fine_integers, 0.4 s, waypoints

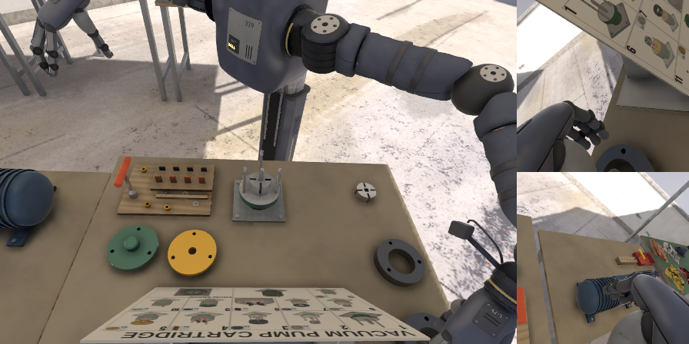R 510 -85 1177, 0 0 -100, 100 0 0, 96, tips 15 -12 123, 21 106 124, 4 106 125, -13 107 122, -28 104 102. L 346 737 940, -1 -2 -100, -100 1 1, 39, tips 15 -20 124, 21 -73 125, 4 -74 125, -13 -75 122, -27 -76 109. Base. Camera 670 564 1490, -51 -43 -75, -70 72 6
50987,-8459,117745,22211,22213,-1,9600,1495,-1205,12306,2111,10565,12424,395,10632,12532,-1254,10668,12163,-2815,10435,10223,34568,73729,93955,22000,-22189,99,3887,1491,-1961,12384,2064,-7331,12515,425,-7364,12502,-1255,-7473,12162,-2736,-7648,10914,0,0,0

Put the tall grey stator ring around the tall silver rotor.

50967,-8498,117747,22213,22215,-5,9600,1492,-1200,12307,2112,10562,12425,393,10631,12533,-1256,10666,12164,-2816,10434,10224,36513,76662,90109,24451,-19667,-47,3895,1504,-1935,12386,2062,-7276,12536,423,-7330,12458,-1256,-7459,12161,-2737,-7616,10913,0,0,-3
